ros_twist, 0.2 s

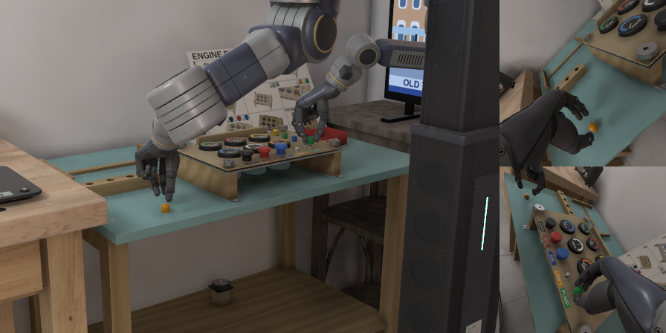R 386 -98 106, 0 0 -100, 77 64 0, 10, tips 15 34 125, 24 59 126, 6 59 125, -10 43 56, -22 42 51. L 378 316 44, 0 0 -100, -98 18 0, 30, tips 15 -24 125, 23 -70 126, 6 -69 125, -10 -40 66, -21 -39 59. Base. Camera -841 1024 500, 76 -58 -27, -61 -80 1

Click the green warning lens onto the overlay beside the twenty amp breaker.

right_twist: {linear: {x: -0.002, y: 0.000, z: 0.034}, angular: {x: 0.00, y: 0.00, z: 0.00}}
right_gripper: {position: 0.000}
right_thumb: {thumb_x: 0.000, thumb_y: 0.000, thumb_z: 0.000}
right_index: {index_x: 0.000, index_y: 0.000, index_z: 0.000}
right_middle: {middle_x: 0.000, middle_y: 0.000, middle_z: 0.000}
right_ring: {ring_x: 0.000, ring_y: 0.000, ring_z: 0.000}
right_little: {little_x: 0.000, little_y: 0.000, little_z: 0.000}
left_twist: {linear: {x: 0.000, y: 0.000, z: 0.000}, angular: {x: 0.00, y: 0.00, z: 0.00}}
left_gripper: {position: 0.030}
left_thumb: {thumb_x: 0.000, thumb_y: 0.000, thumb_z: 0.000}
left_index: {index_x: 0.000, index_y: 0.000, index_z: 0.000}
left_middle: {middle_x: 0.000, middle_y: 0.000, middle_z: 0.000}
left_ring: {ring_x: 0.000, ring_y: 0.000, ring_z: 0.000}
left_little: {little_x: 0.000, little_y: 0.000, little_z: 0.000}
cmd_vel: {linear: {x: 0.000, y: 0.000}, angular: {z: 0.00}}
